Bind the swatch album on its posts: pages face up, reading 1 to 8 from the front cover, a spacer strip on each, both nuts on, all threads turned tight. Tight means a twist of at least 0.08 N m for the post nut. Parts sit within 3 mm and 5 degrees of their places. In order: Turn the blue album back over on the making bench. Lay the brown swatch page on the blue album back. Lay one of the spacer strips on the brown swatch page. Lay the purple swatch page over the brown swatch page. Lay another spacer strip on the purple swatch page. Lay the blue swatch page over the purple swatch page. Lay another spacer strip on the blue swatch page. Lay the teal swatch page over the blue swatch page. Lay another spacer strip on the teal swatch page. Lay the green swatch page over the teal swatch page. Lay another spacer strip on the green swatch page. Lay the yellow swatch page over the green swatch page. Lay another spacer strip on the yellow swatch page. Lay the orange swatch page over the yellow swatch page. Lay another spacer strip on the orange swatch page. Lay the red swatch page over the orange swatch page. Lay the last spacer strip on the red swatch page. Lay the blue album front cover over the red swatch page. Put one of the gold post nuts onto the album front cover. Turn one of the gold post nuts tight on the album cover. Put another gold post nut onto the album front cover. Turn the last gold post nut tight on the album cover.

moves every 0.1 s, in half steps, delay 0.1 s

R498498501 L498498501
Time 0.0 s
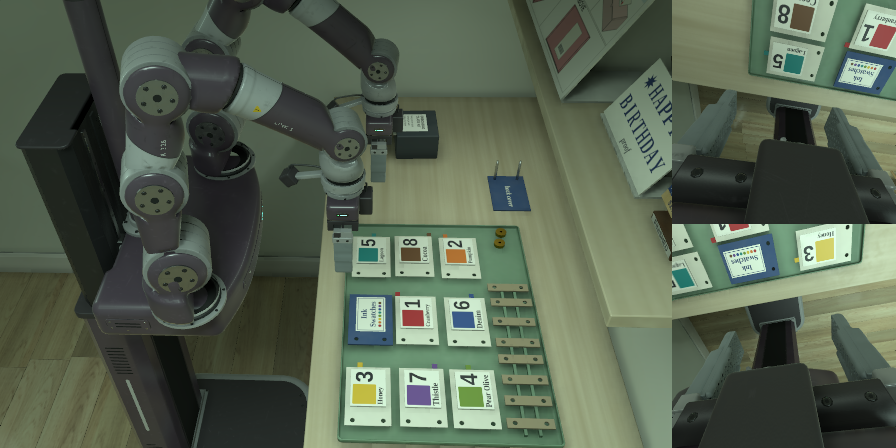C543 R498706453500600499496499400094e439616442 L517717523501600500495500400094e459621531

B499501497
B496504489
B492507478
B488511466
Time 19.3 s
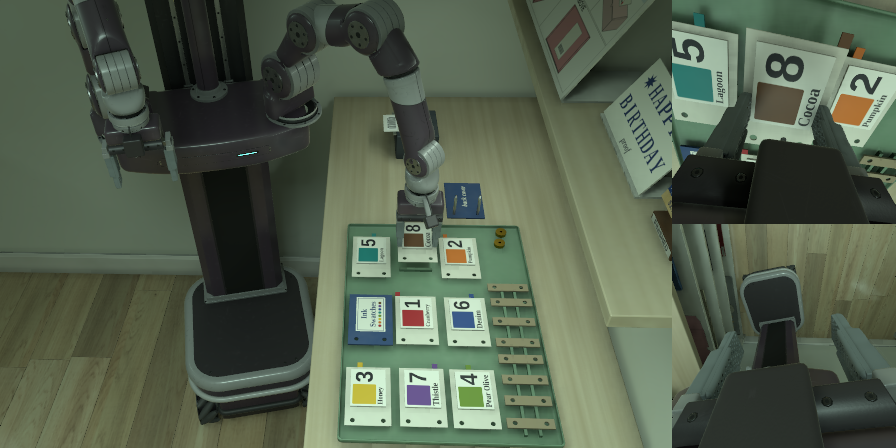C543 R405706502499600500402499482094e381617557 L541764519500600499600500495065e514646543

L552464599
L558486610
L561496615
L559498616503502501500
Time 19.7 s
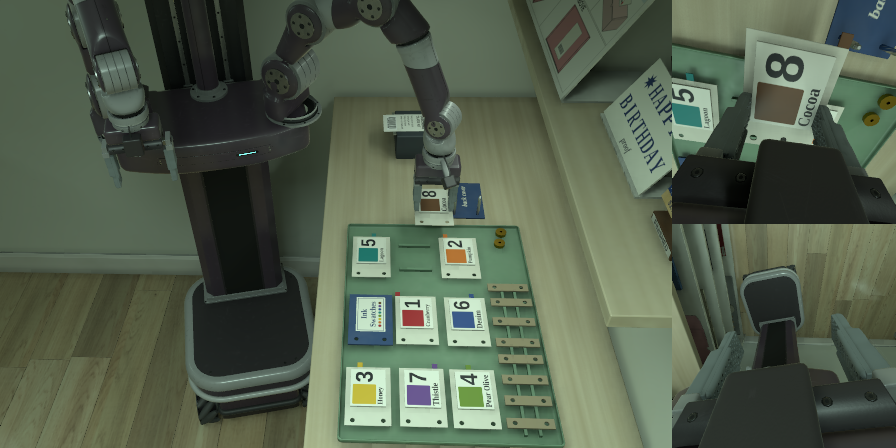C543 R405706502499600500402499482094e381617557 L553759542500600499600500495065e520643558

L555498609
L550500596
L536500571
L520498544
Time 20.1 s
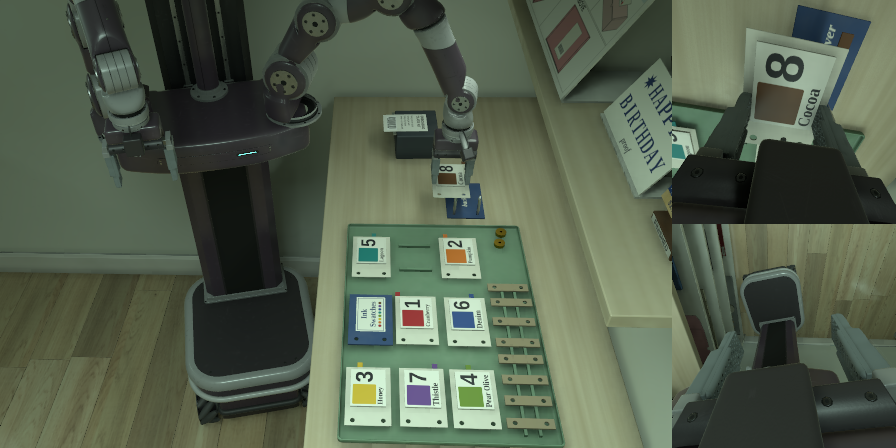C543 R405706502499600500402499482094e381617557 L563760561499600499600501494065e525644568

L509498520
hold
hold
L498498501
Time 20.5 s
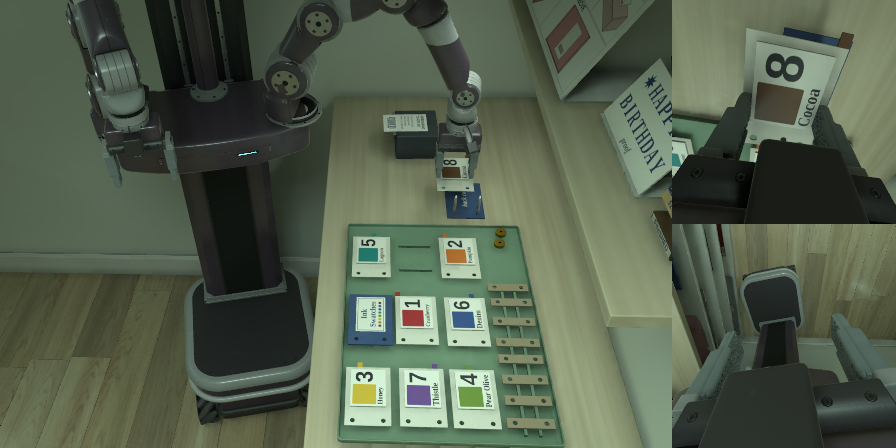C543 R405706502499600500402499482094e381617557 L565760565500600500600500494065e526645571

hold
L506500499
L521504497
L530508497
L532510496
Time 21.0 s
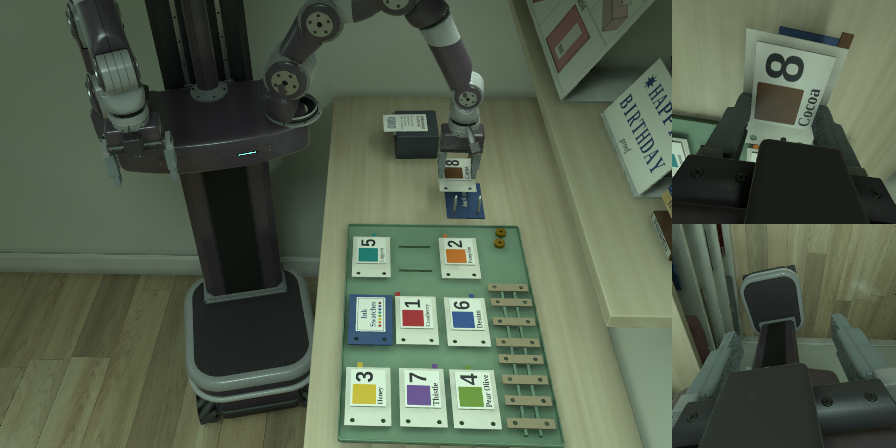C543 R405706502499600500402499482094e381617557 L569760565499600500600501494065e529648571

L523508496
L511508499
L503508501
L498508501
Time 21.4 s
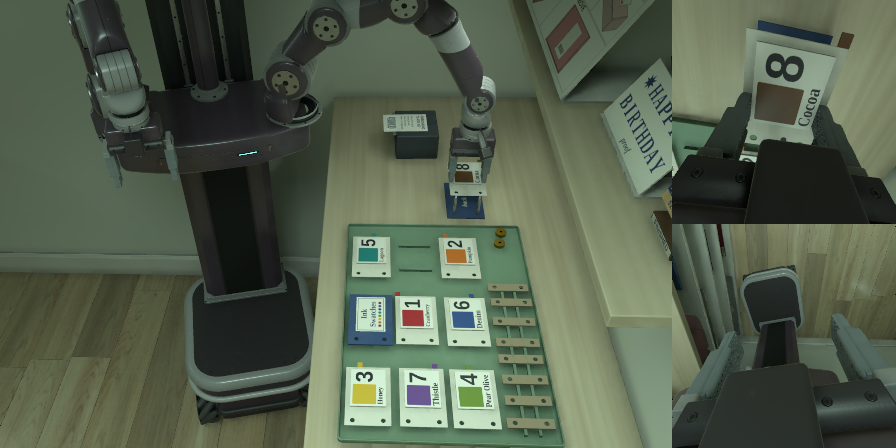C543 R405706502499600500402499482094e381617557 L573763564499600500600501494065e531651570

L498510501
L498514501
L498524501
L497538499
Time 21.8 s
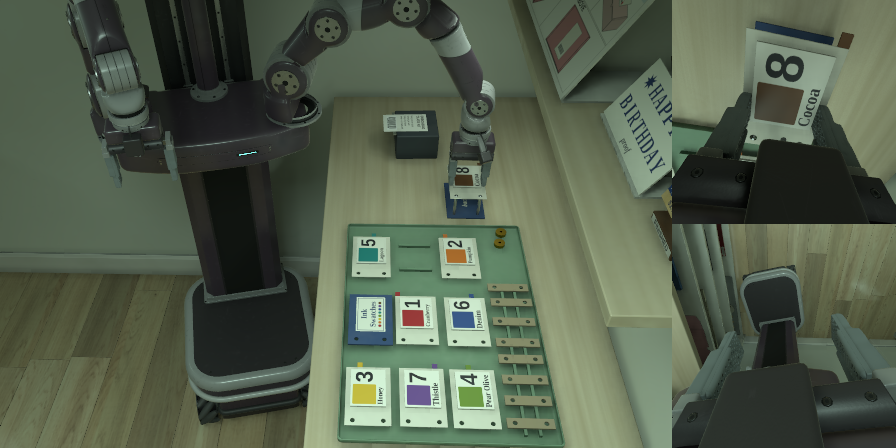C543 R405706502499600500402499482094e381617557 L573766564499600500600501494065e532652570

L500546500
L498550501
L498540501
L497520499
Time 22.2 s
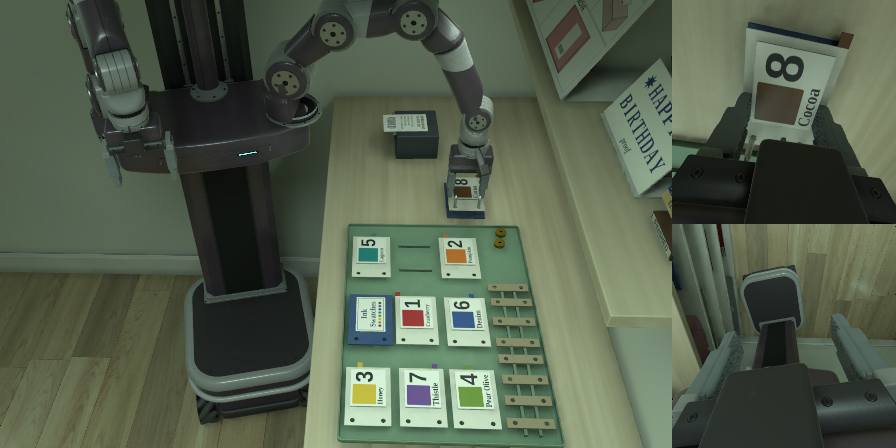C543 R405706502499600500402499482094e381617557 L573777564499600500600501494065e537661569

L497506499
L498500501
hold
hold
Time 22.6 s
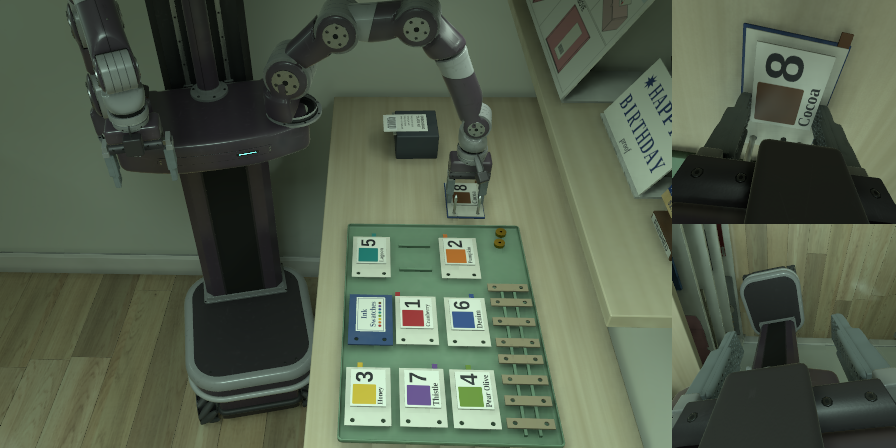C543 R405706502499600500402499482094e381617557 L573779564500600500600500494065e537662569

L498498501500500500509
hold
hold
hold
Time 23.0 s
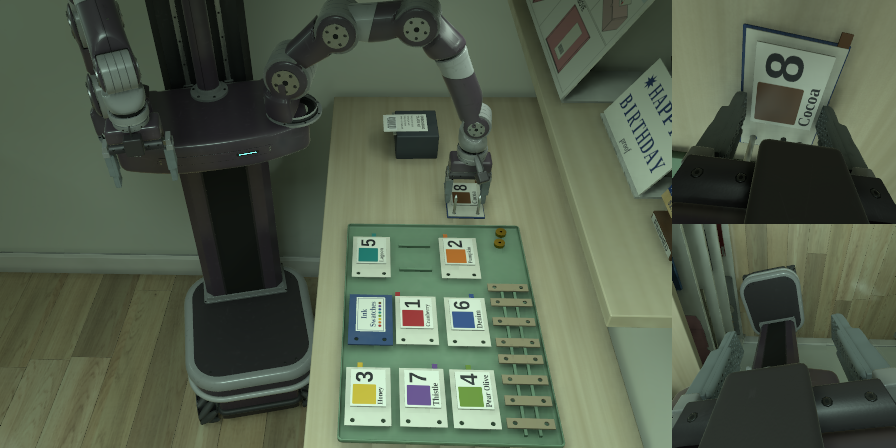C543 R405706502499600500402499482094e381617557 L573779564500600501600500494074e537662569

L498496501
L498486501
L498472501
L497446499
L499424498
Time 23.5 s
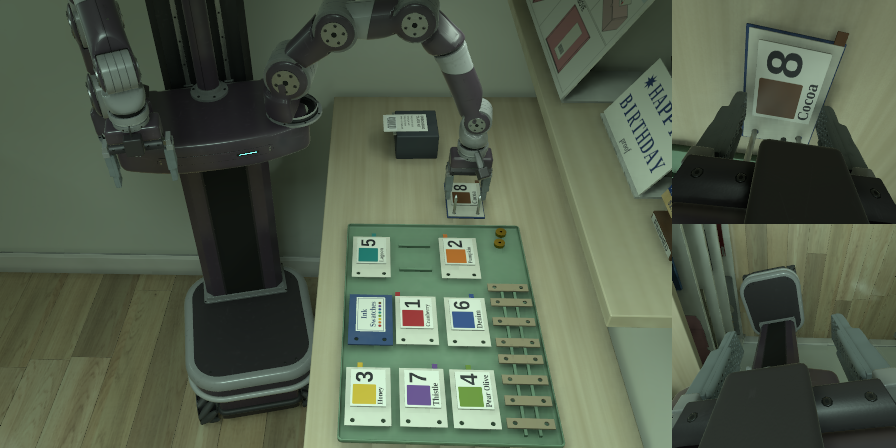C543 R405706502499600500402499482094e381617557 L573773564500600500600500494074e535657570

L500426488498508501500
L500444472498520501500
L506468441500538500500
L511488411500558500500
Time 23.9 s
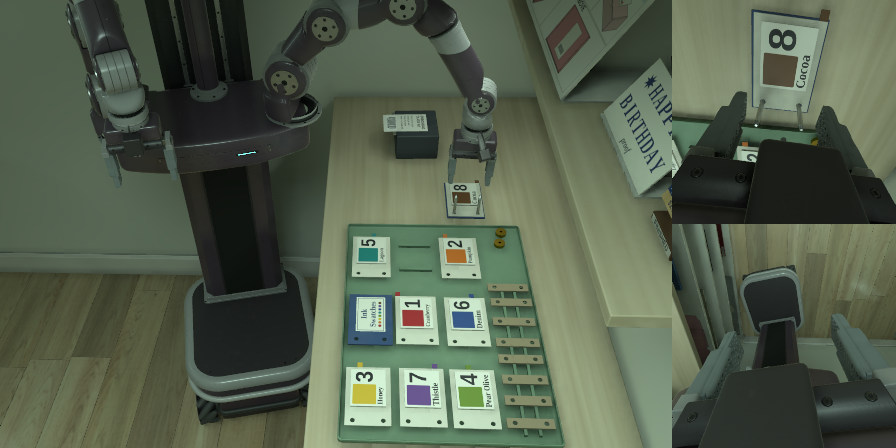C543 R405706502499600500402499482094e381617557 L574760557500600500598500478074e530650566

L514498388500574500500
L515498376497582499500
L514498375497584499500
L514498375499586498500
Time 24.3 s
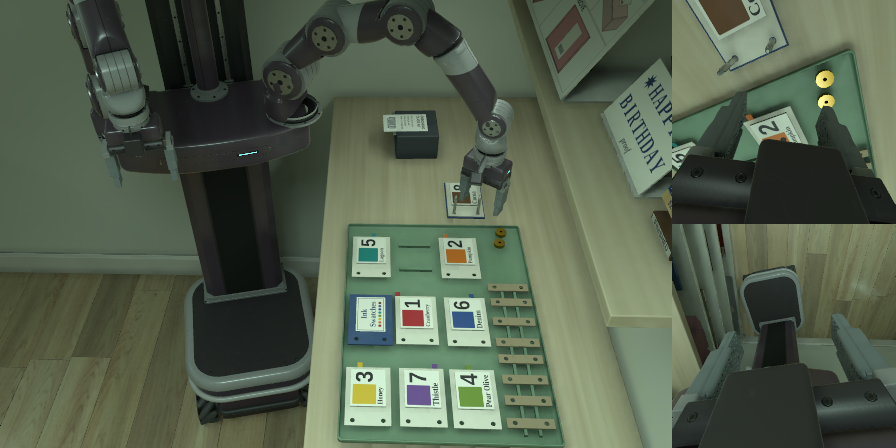C543 R405706502499600500402499482094e381617557 L578760532500600500569500428074e531656552

L515498374500586496500
L517500380502580492500
L516502392500572488500
L513502410499560487500
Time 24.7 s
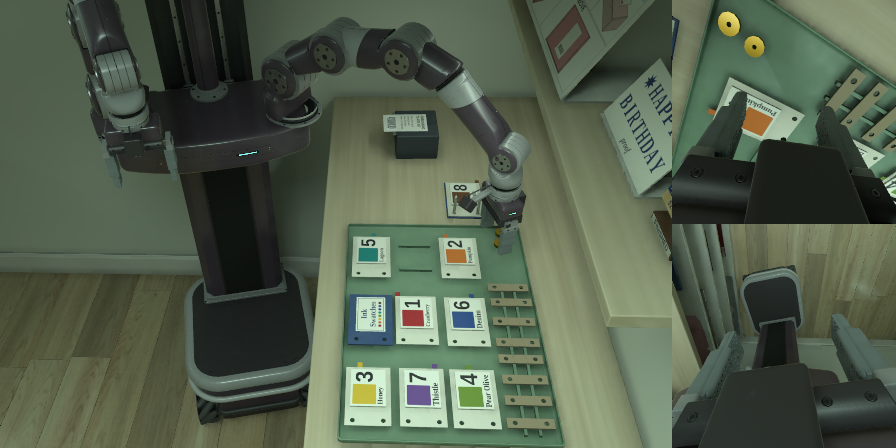C543 R405706502499600500402499482094e380617557 L582761505505600501515501401074e530667538

L508498442499540489500
L504498470499520494500
L501498490498508497500
hold
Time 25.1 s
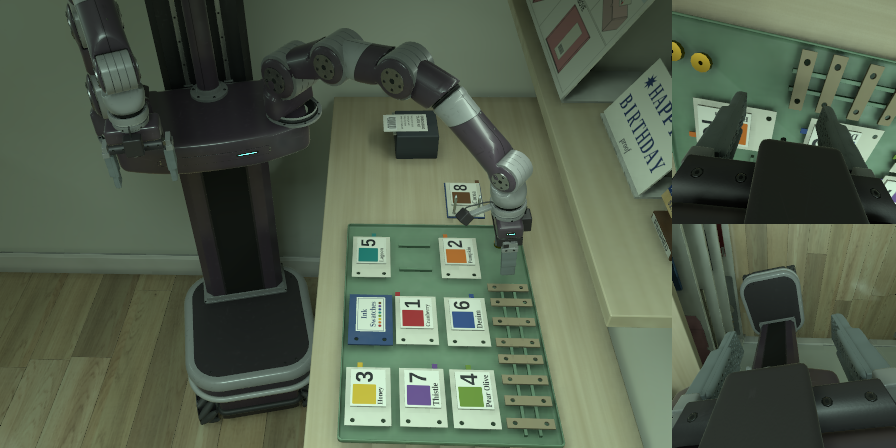C543 R405706502499600500402499482094e380616557 L583761497511599500495500400074e529670534

hold
hold
B505499500
B515497500
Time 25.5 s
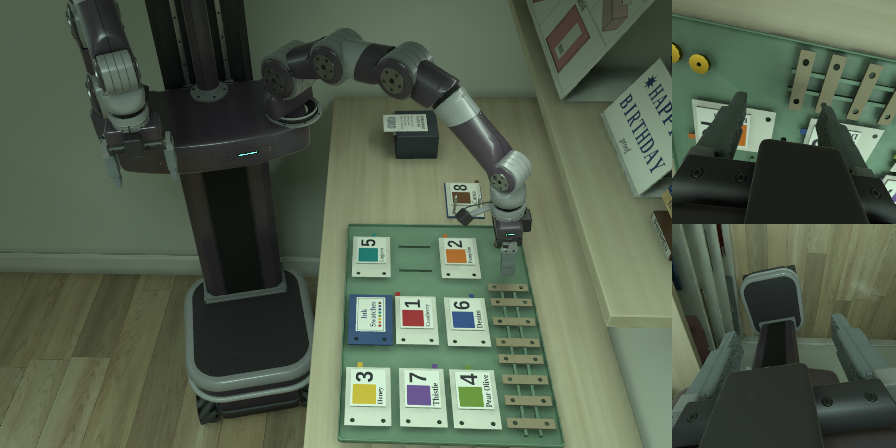C543 R405706502499600500402499482094e380617556 L583761496511599499495500400074e529670533

B525495501
B535493501
B544492501
B551491501
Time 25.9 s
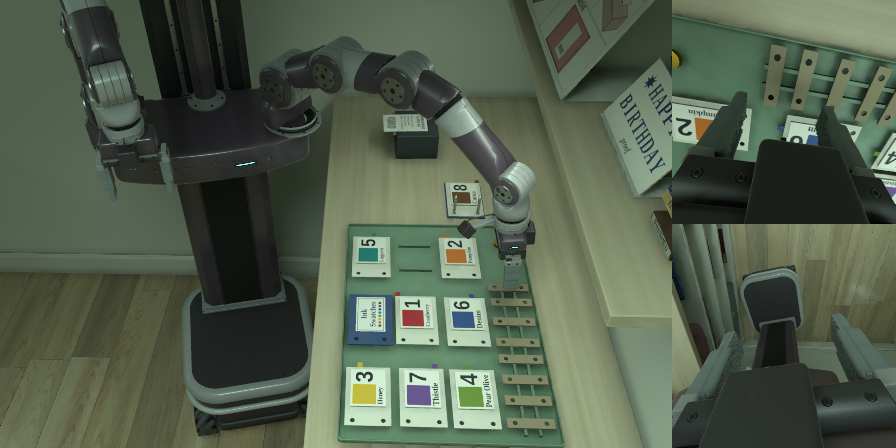C543 R405706487499600500402499482094e380617542 L583761482511599499496500400074e528670519

B557489501
B561488501
B563488501
B565488501
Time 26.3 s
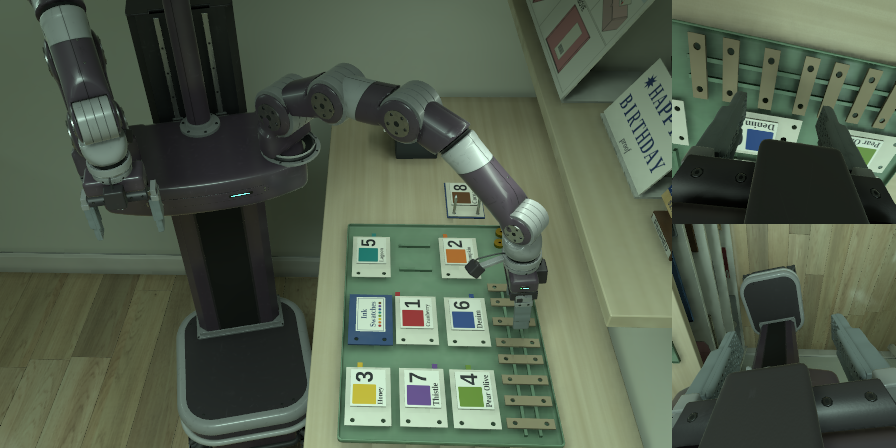C543 R405706463499600500402499482094e380617522 L583761459511599499496500400074e528670500

B563488501
B561488501
B557489501
B551491500
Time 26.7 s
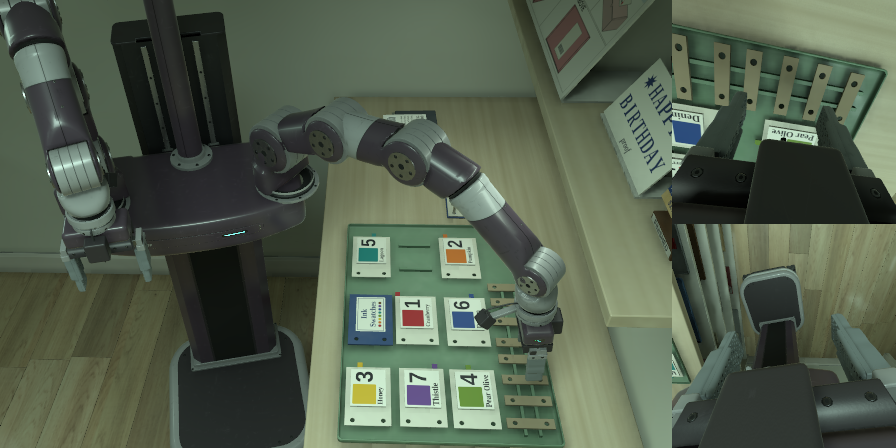C543 R405706431499600500402499481094e380616487 L583761428511599500496500400074e528670465

B544492500
B535493501
B527495501
B517497500
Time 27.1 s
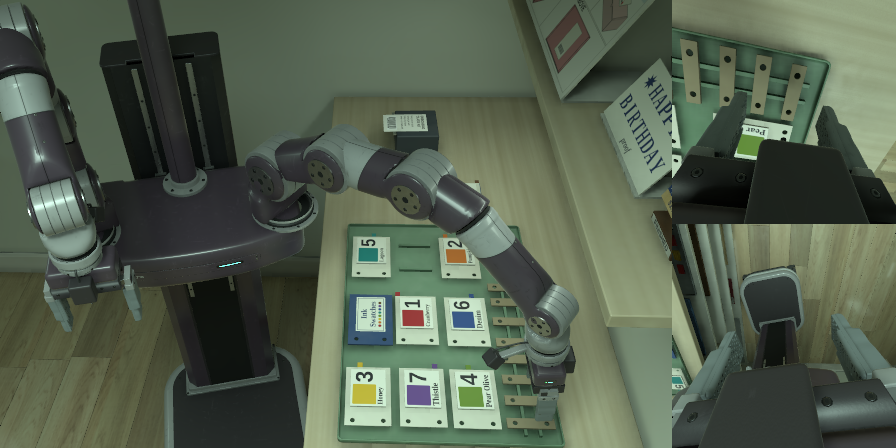C543 R405706416499600500402499481094e380616473 L583761413511599500497500400074e528670451

hold
hold
hold
hold
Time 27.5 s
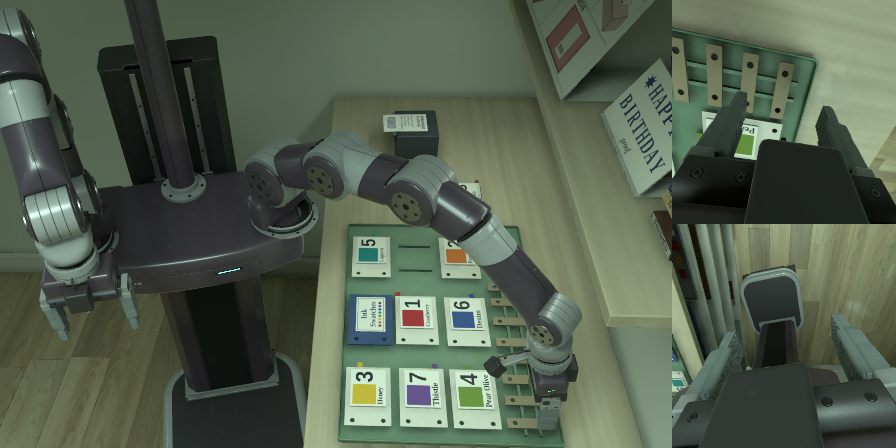C543 R405706414499600500402499481094e380616469 L583761410511599499496500400074e528670447

hold
hold
hold
hold
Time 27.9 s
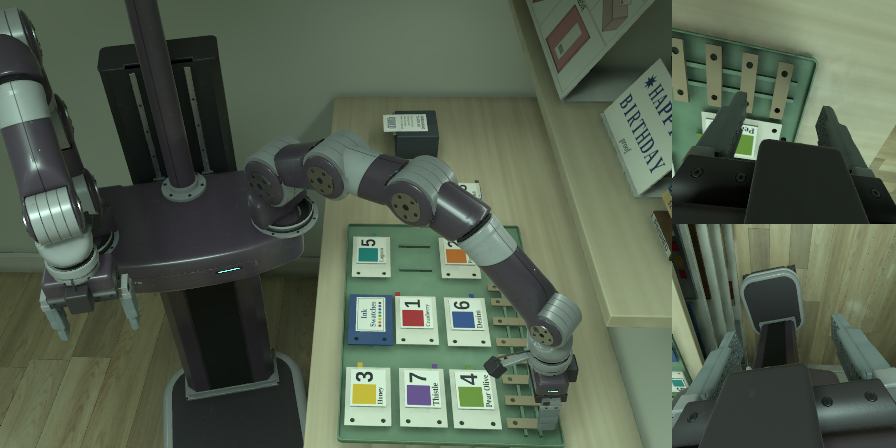C543 R405706413499600500402499481094e380617468 L583761410511599500496500400074e528670447

hold
hold
L496512500500500500460
L494526501500502500460
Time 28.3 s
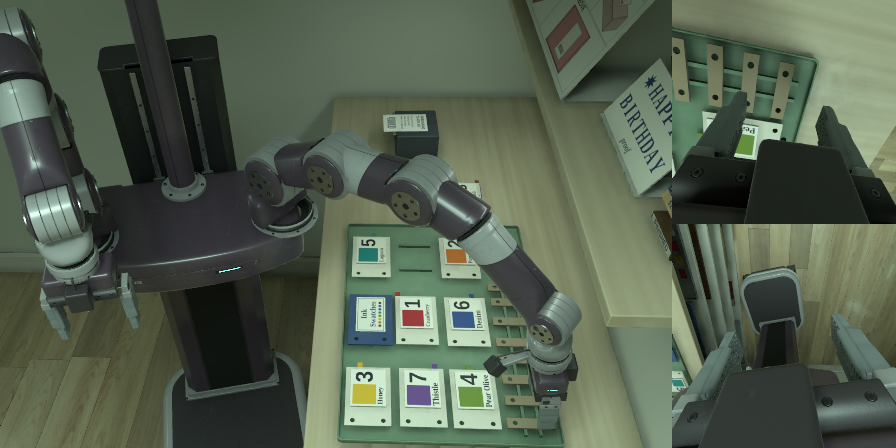C543 R405706414499600500402499481094e380617468 L583762410511599500496500400059e528671447

L493534504500502500469
L493538504
L493538504
L495536503
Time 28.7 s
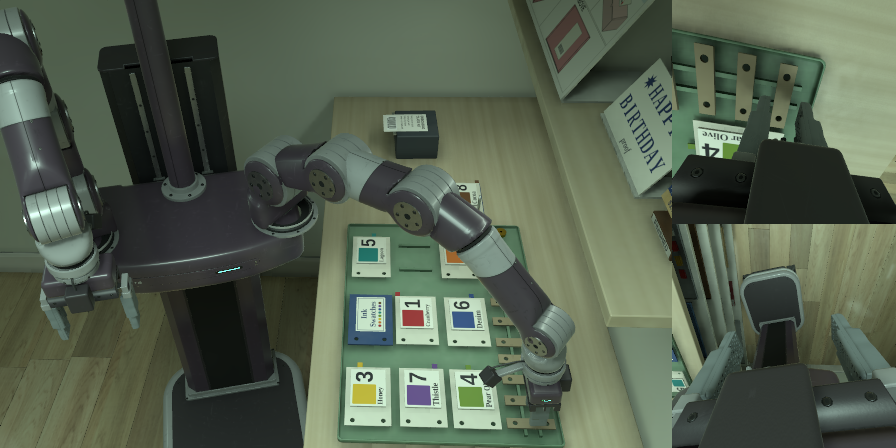C543 R405706414499600500402499481094e380617469 L582770410510599500496500400028e529674446

L497528502
L497522502
L498514501
L498508501
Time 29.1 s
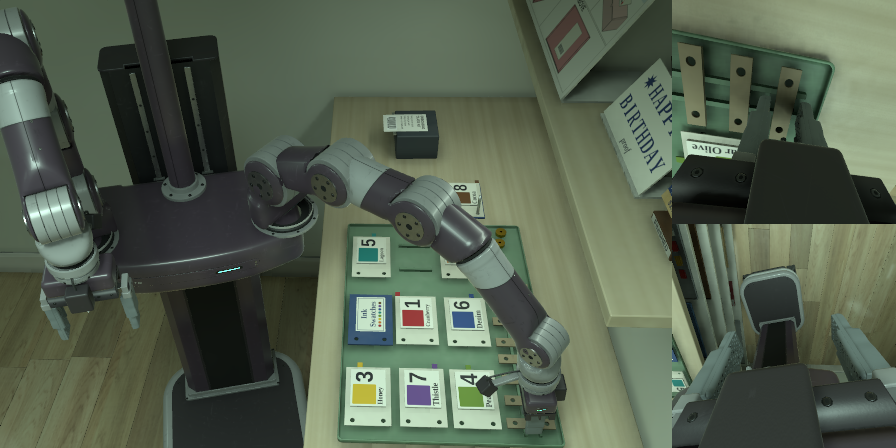C543 R405706414499600500402499481094e380617469 L582777411510599500495500400028e530680445

hold
hold
hold
L498496501500500500488
hold
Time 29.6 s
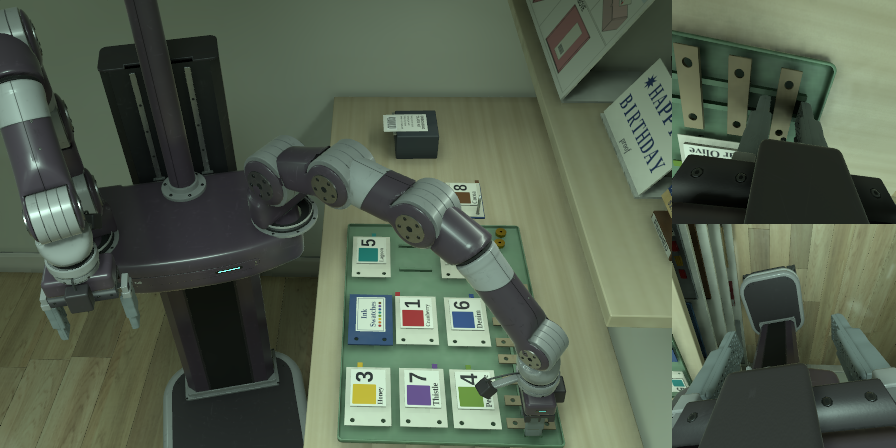C543 R405706414499600500402499481094e380617469 L582777411510599500496500400026e530680445

L498498501
hold
L498492501
L498480501500500500497
L497456511
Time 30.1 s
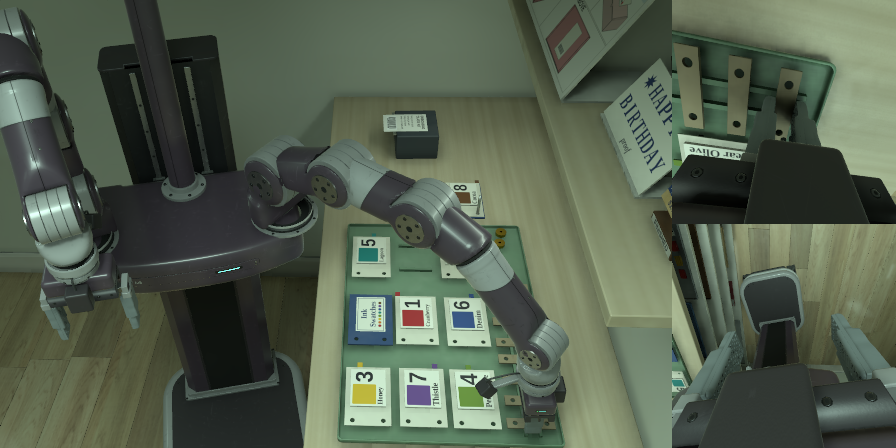C543 R405706414499600500402499481094e380617469 L582777410510599500496500400019e530680445

L495432528499500503500
L496428553500502504500
L492450587501502506500
L493474612500500509500
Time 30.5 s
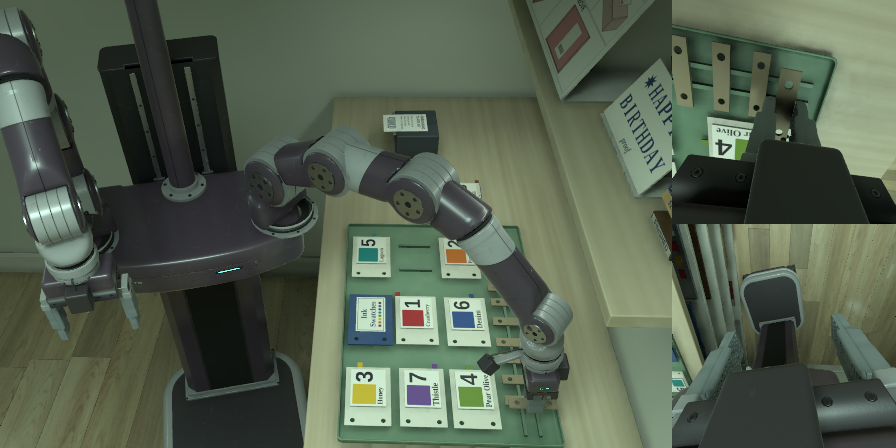C543 R405706414499600500402499481094e380616469 L581765416509600499495500400019e529668450

L492488627501500511500
L492496631501500511500
L492498631500500509500
L492498636501500506500
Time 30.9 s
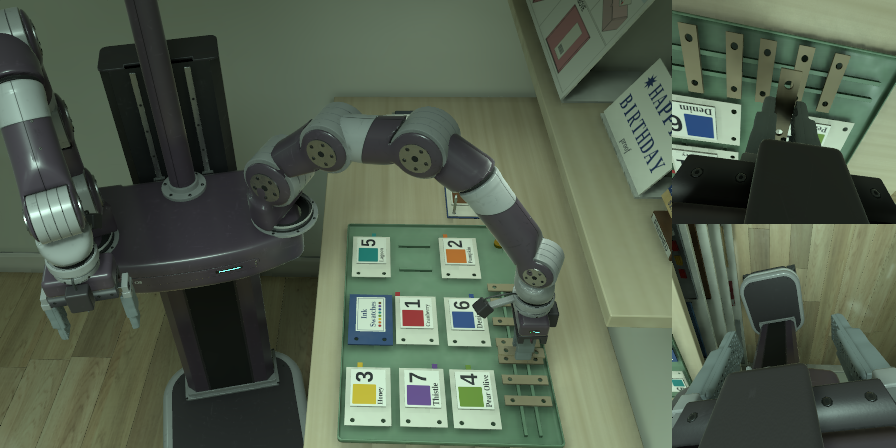C543 R405706414499600500402499481094e380617468 L580762446502600499495499400019e531657468

L491500634
L494500635
L493498633
L493498633
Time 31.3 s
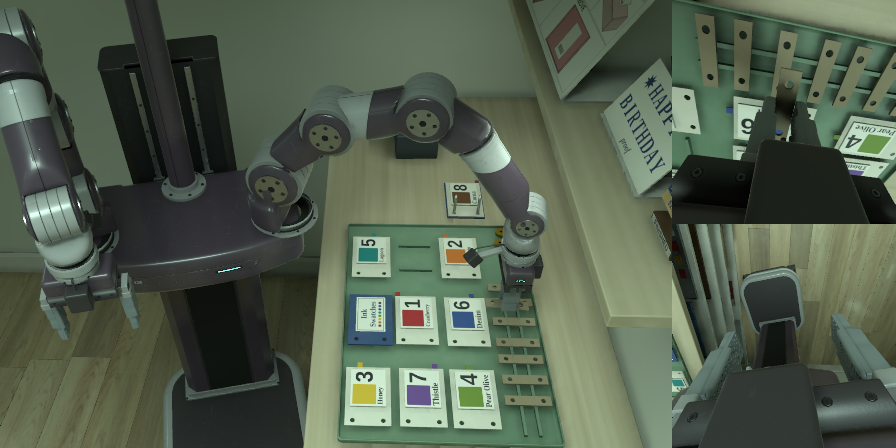C543 R405706414499600500402499481094e380617468 L579762471500600499495499400019e532653480

L493500633
L495500632502500499500
L497498633501500495500
L496498631502500492500
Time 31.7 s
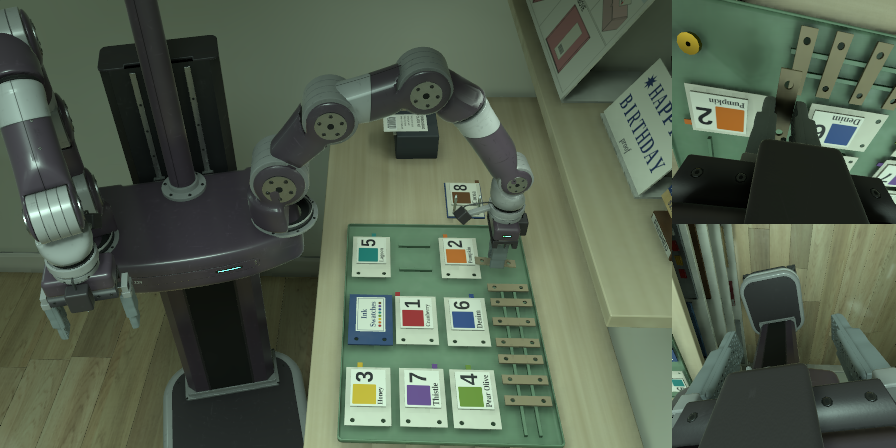C543 R405706414499600500402499481094e380617468 L578762500501600499495499400019e532652497

L496498631501500490500
L498500621501500490500
L498500609501500490500
L498500582
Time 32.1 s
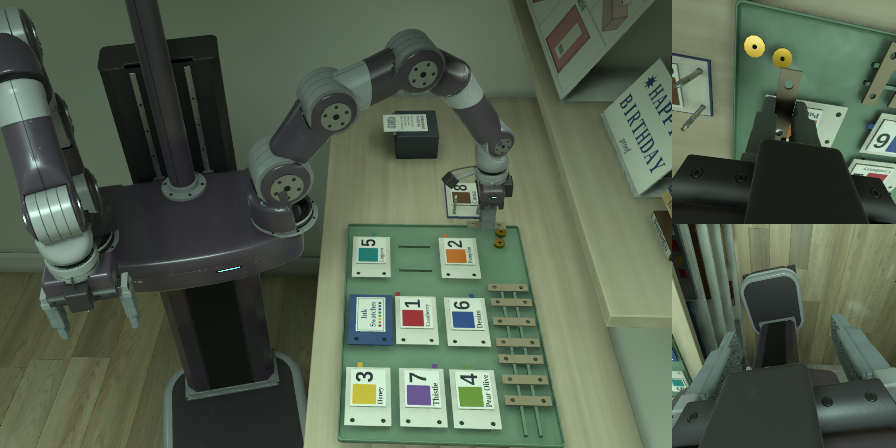C543 R405706414499600500402499481094e380617468 L577762530508600498495499400019e528653516

L497498548502500496500
L498498522
hold
hold
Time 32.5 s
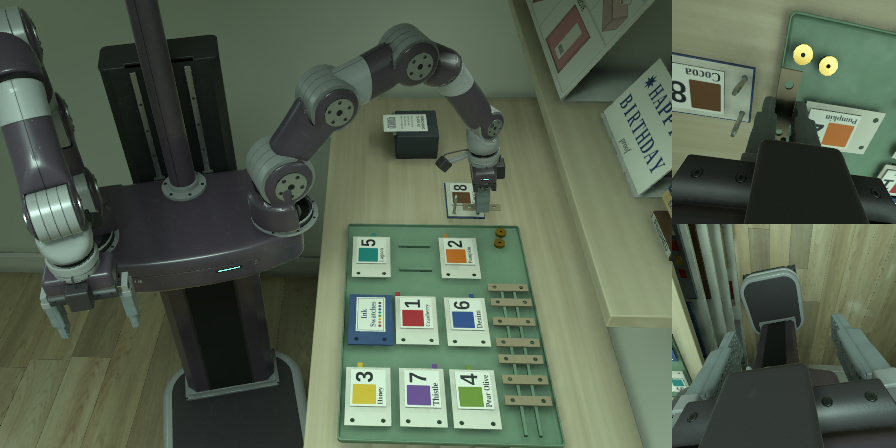C543 R405706414499600500402499481094e380617468 L577762540511599499495500400019e528654519

hold
hold
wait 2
L498498497
hold
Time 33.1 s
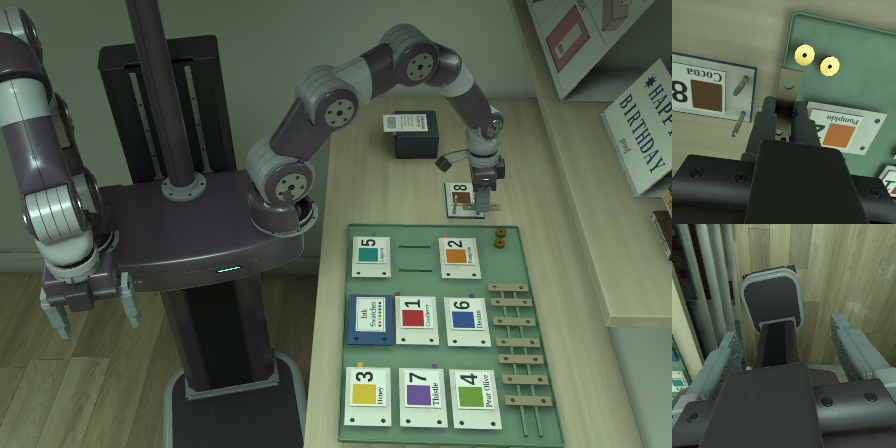C543 R405706414499600500402499481094e380617468 L577762540511599499495500400019e528654519

hold
hold
L493500516
L487502533
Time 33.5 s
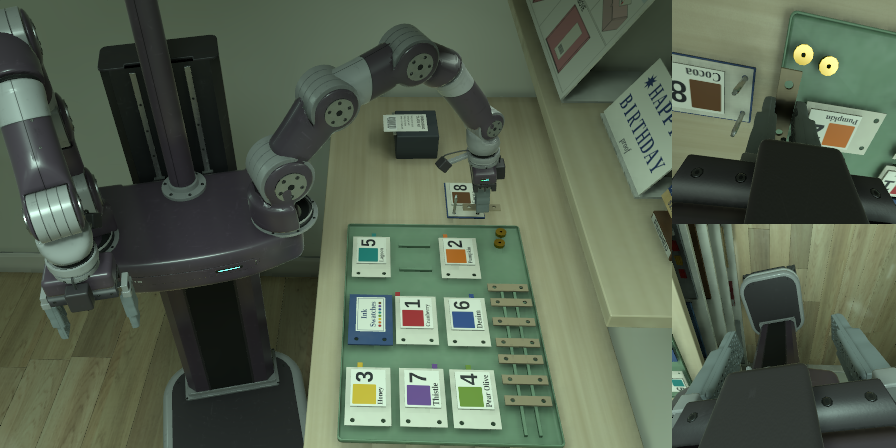C543 R405706414499600500402499481094e380617468 L576762541511599500495500400019e527654520

L483502542
L481500548
L483500542
L487502533
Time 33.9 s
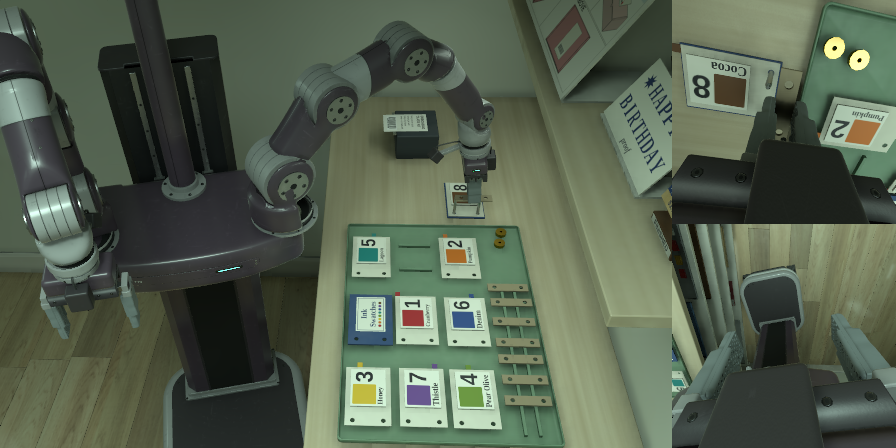C543 R405706414499600500402499481094e380617468 L573763551511599499495500400019e526655526

L492502518
L496502505
L497506499
L497510499
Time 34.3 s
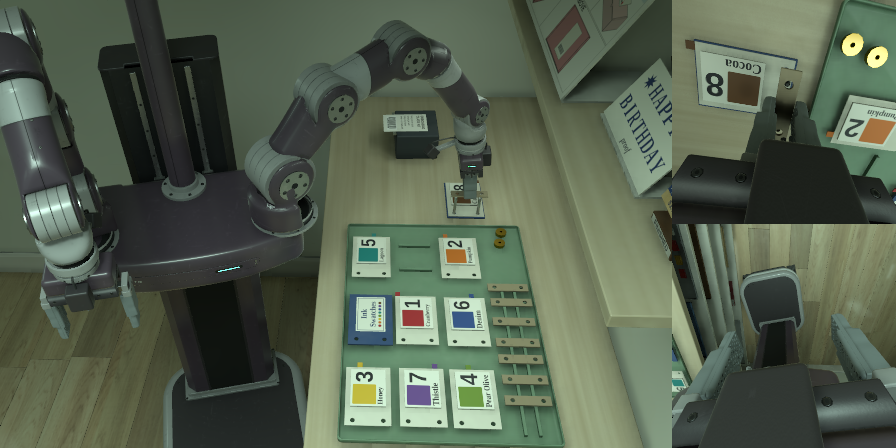C543 R405706414499600500402499481094e380617468 L572764553511599499495500400019e525656527

L498512501
L500518500502502499500
L499530498
L499542498
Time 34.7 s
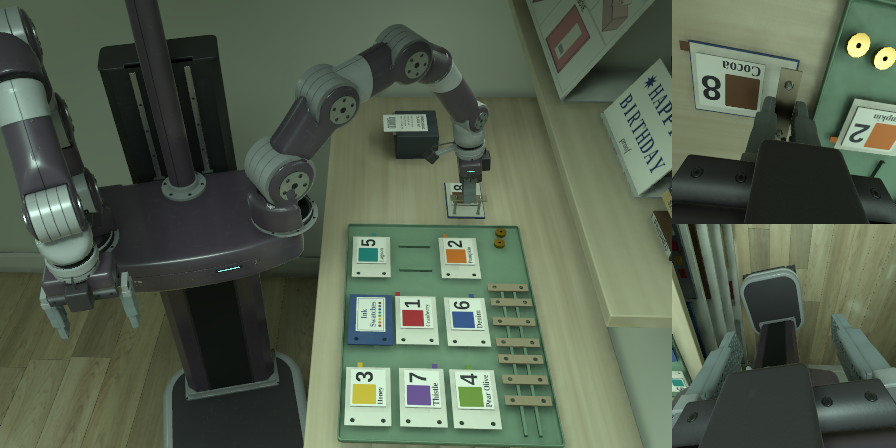C543 R405706414499600500402499481094e380617468 L572769553511599500494501400019e527660528

L499546498
L499542498
L497530499
L497514499
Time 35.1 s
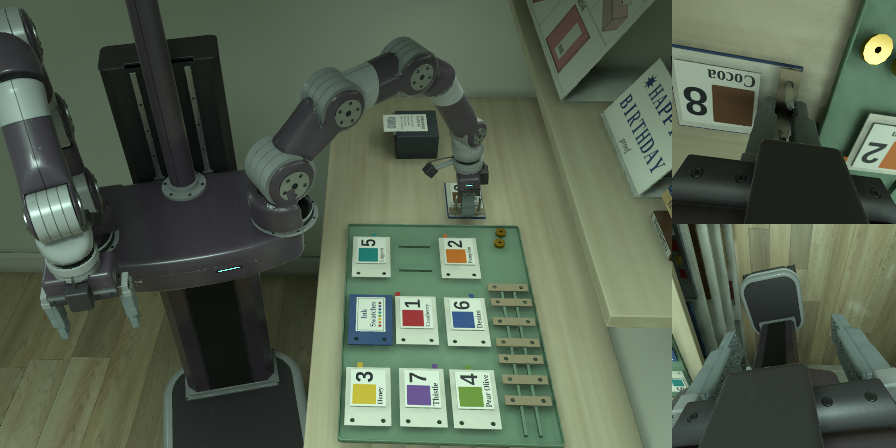C543 R405706414499600500402499481094e380617468 L572778553510599500494501400019e529667530

hold
hold
hold
L499500498500498500509
hold
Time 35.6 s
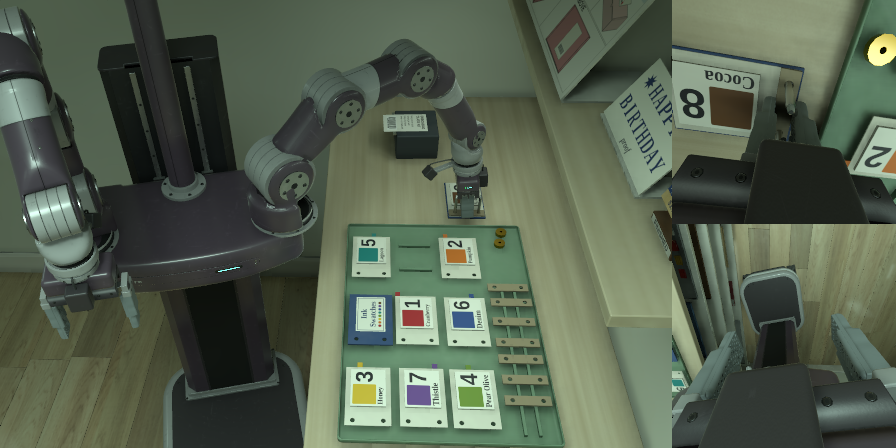C543 R405706414499600500402499481094e380617468 L572779553511599500494501400019e529667530

L499500498500500500500
hold
L498492501
L497482499
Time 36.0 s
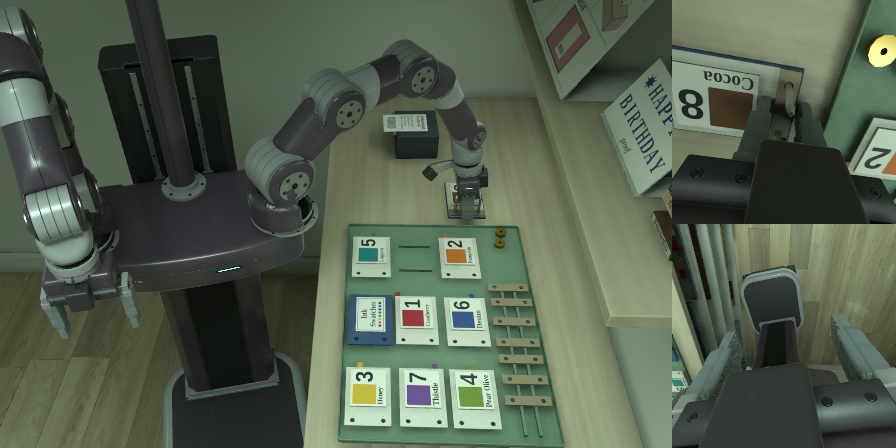C543 R405706414499600500402499481094e380617468 L572779553510599500494501400028e529667530

L499460498
L499432498
L496424493500498500500
L493436483499494503500
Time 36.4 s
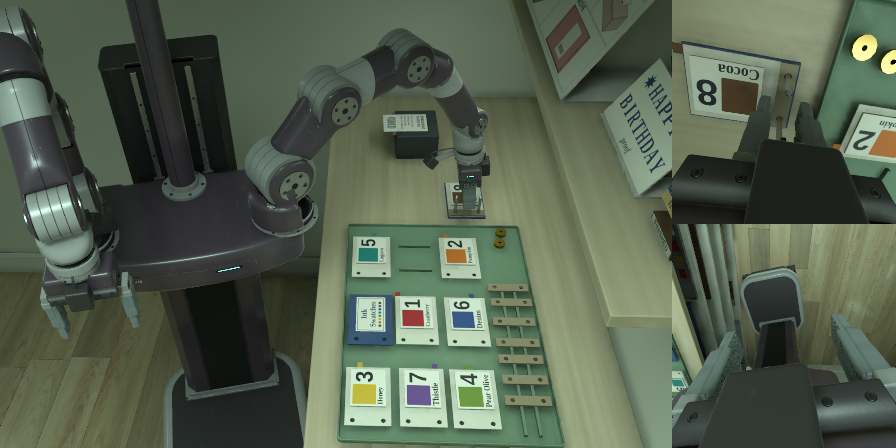C543 R405706414499600500402499481094e380617468 L572766553511599500495501400028e526658527

L486458460500486504500
L476480431499476505500
L468496408498468508500
L463498390499462510500
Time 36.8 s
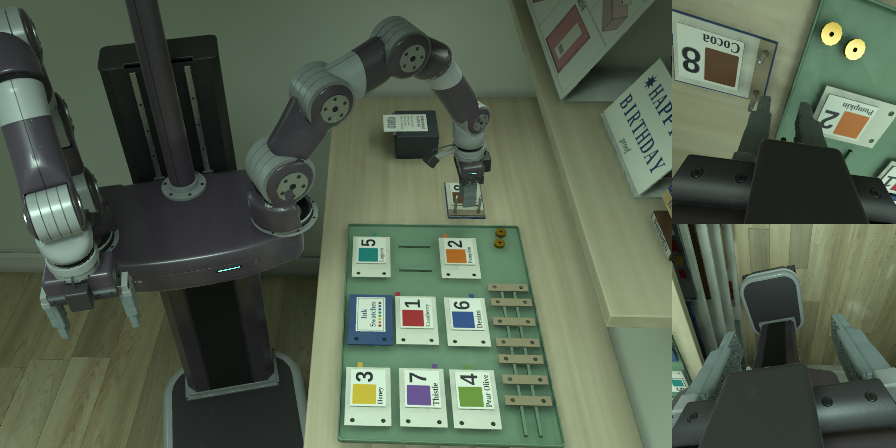C543 R405706414499600500402499481094e380617468 L568761542508600501508500400028e524651522

L459498380499458510500
L461498379496458509500
L461500379495458507500
L461500379498458504500
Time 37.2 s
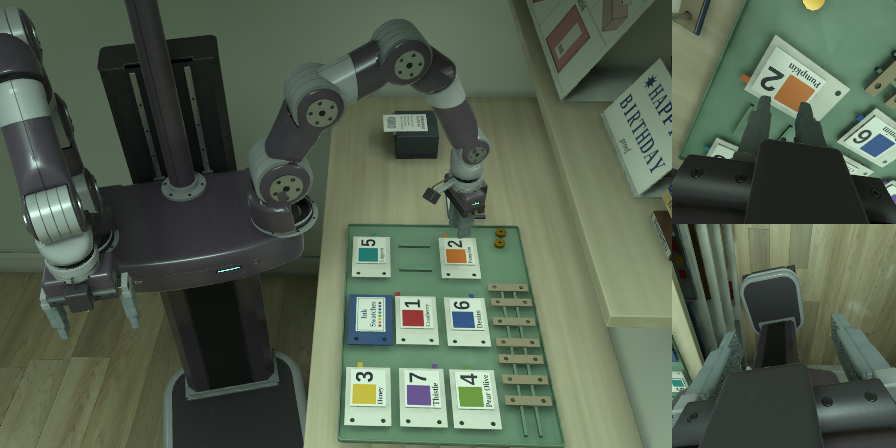C543 R405706414499600500402499481094e380617468 L560761513501600501542500409028e523645504

L461498379498458501500
L462498381498458501500
L462500381498458501500
L462500381497458499500
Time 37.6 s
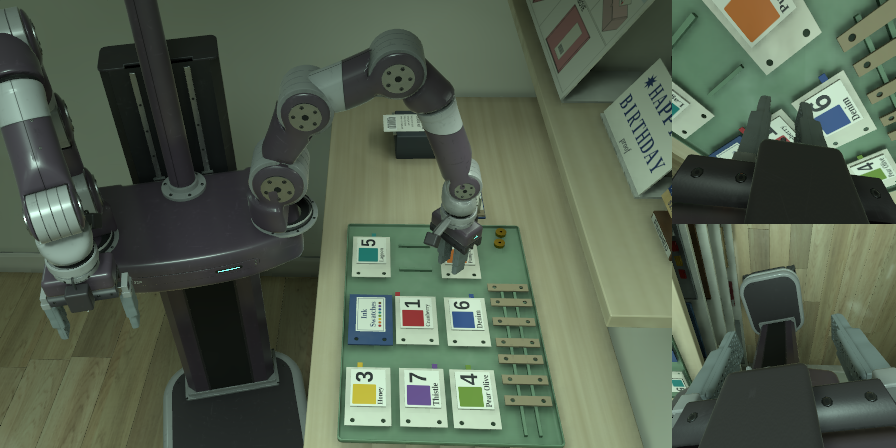C543 R405706414499600500402499481094e380617468 L552761486500600501569501427028e520642488

L462502381497458499500
L461506379498458501500
L463510378498458501500
L466512379497456499500
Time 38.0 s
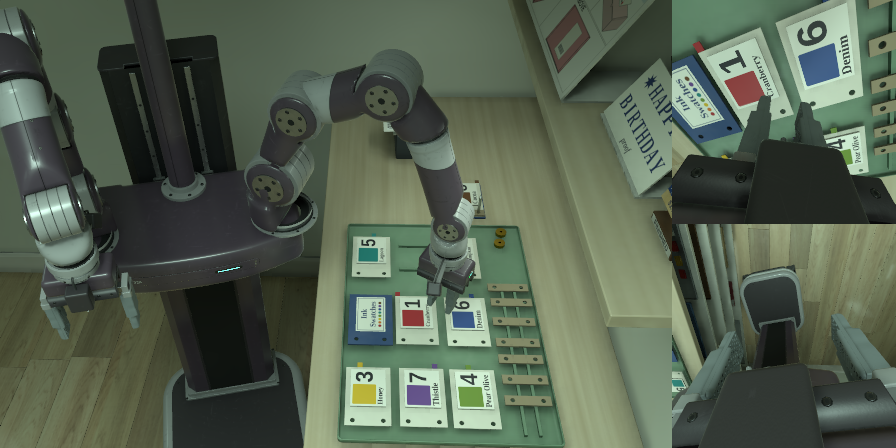C543 R405706414499600500402499481094e380617468 L546762463500600501586501449028e517642476

L465514382497458499500
L464516380497458499500
L464516389497462499500
L470514402498466501500
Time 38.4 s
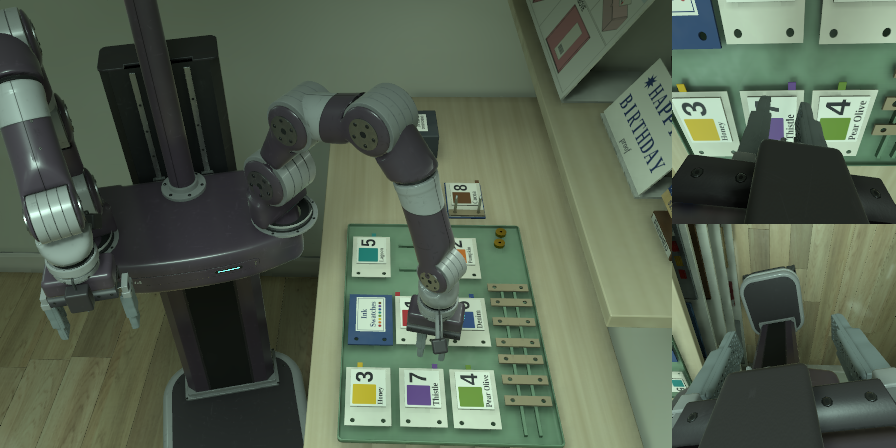C543 R405706414499600500402499481094e380617468 L537766435501600501598500482028e511647455

L478512430498474501500
L487508461497486499500
L493502483497494499500
L497498495
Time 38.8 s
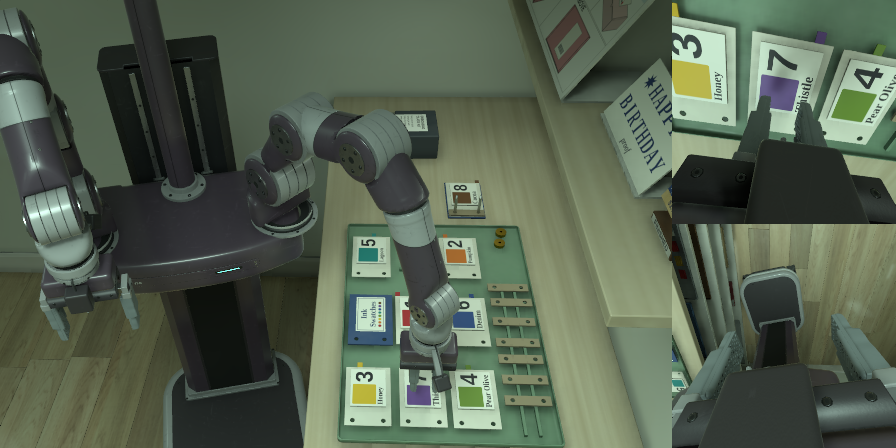C543 R405706413499600500402499481094e380617468 L534768424500600501600500494028e510650449

hold
L500500500498500501500
hold
hold
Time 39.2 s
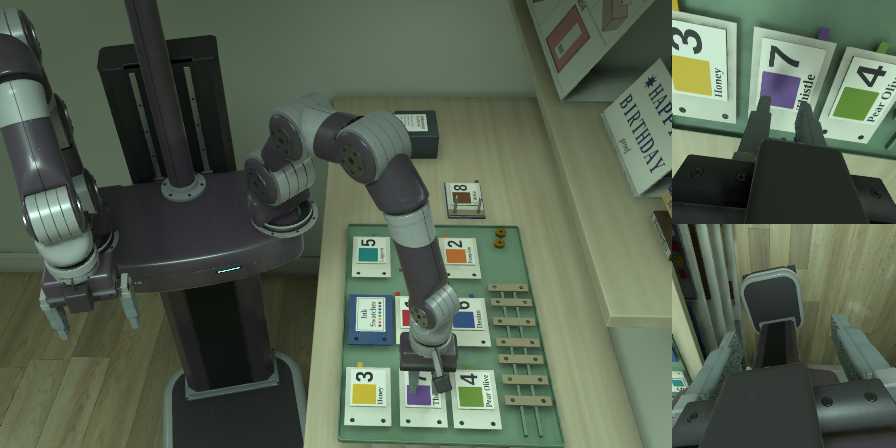C543 R405706414499600500402499481094e380617468 L534768424500600500600500495028e510651449

L498506501500500500540
L497514499500500500540
L499522498500500500540
L499526498499500498513
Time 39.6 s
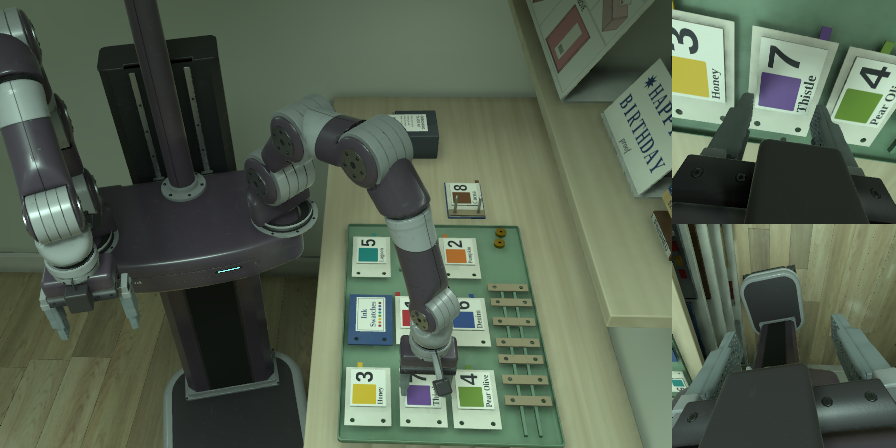C543 R405706414499600500402499481094e380617468 L534772423500600500600500495070e511653448

L500524500
L498520501
L498514501500500500500
L499508503
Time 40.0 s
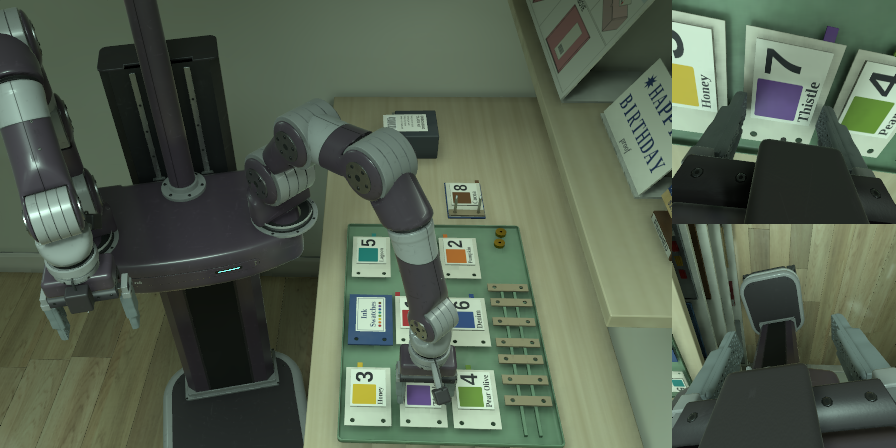C543 R405706414499600500402499481094e380617468 L535777423500600500600500495074e512657446

L499502503
hold
hold
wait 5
L499498503500500500488
